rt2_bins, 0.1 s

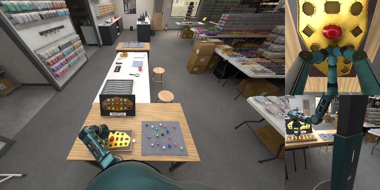R 479 148 55, 1 0 -100, -64 77 0, 1, tips 0 -8 152, 8 5 151, -7 4 152. Base. Head -19 45. Camera 100 -29 834, 67 -23 -71, -33 -94 0

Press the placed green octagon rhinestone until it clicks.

0 128 128 128 128 128 128 255 128 128 128 128 128 128 128 128 128 128 128 128 128 128
